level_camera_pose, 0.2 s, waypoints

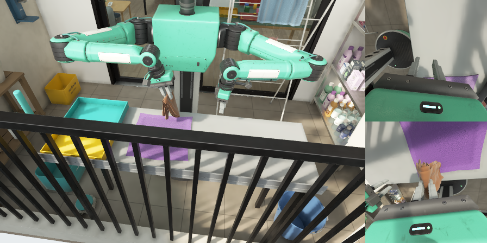R -57 669 830, 32 95 -5, -93 32 19, 13. L 196 731 826, 0 100 -1, -34 -1 -94, 34. Base. Camera 829, 1 71 71, 100 -1 0
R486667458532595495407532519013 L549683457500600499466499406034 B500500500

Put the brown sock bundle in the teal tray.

R473667459534594495408535517009 L536685459500600497480497402034
